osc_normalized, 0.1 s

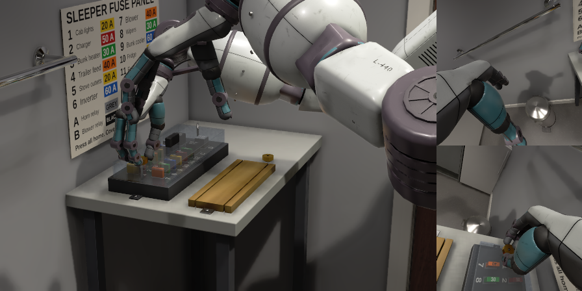R 779 -343 906, 0 0 -100, 69 72 0, 18, tips 22 41 151, 33 80 153, 9 78 152. L 681 4 1101, 0 0 -100, -100 0 0, 119, tips 21 13 152, 30 -130 154, 6 -130 154. Base. Camera 625 1118 1408, 0 -95 -31, -100 1 -1

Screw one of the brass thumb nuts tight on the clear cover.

[0.003, -0.001, 0.000, 0.000, 0.001, -0.014, 0.97, 0.000, 0.000, 0.000, 0.000, 0.000, 0.000, 0.000, 0.000, 0.000, 0.000, 0.000, 0.000, 0.000, 0.000, 0.000, -1.00, 0.000, 0.000, 0.000, 0.000, 0.000, 0.000, 0.000, 0.000, 0.000, 0.000, 0.000, 0.000]
